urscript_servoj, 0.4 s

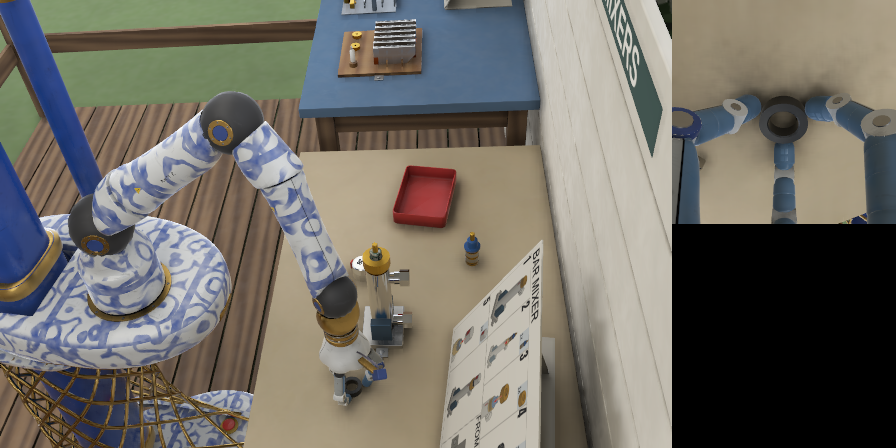R joints -15 48 -23 112 40 27 115, 485 -32 14, 1 0 -100, -89 -46 -1, 39, tips 0 -29 146, 23 14 146, -23 13 145. Torso joints 538. Base. Camera 800 -828 1227, -26 68 -68, 96 25 -11
servoj([-0.2546, 0.8403, -0.4041, 1.9538, 0.6942, 0.4770, 2.0083])
rq_move(185)
set_thumb([0.000, -0.029, 0.146])
set_index([0.023, 0.014, 0.146])
set_middle([-0.023, 0.013, 0.145])
set_torso([0.538])
set_base([0.000, 0.000, 0.0000])

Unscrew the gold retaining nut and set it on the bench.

servoj([-0.2790, 0.8014, -0.4355, 1.9650, 0.6728, 0.5098, 2.0269])
rq_move(172)
set_thumb([0.000, -0.032, 0.146])
set_index([0.028, 0.016, 0.147])
set_middle([-0.028, 0.016, 0.146])
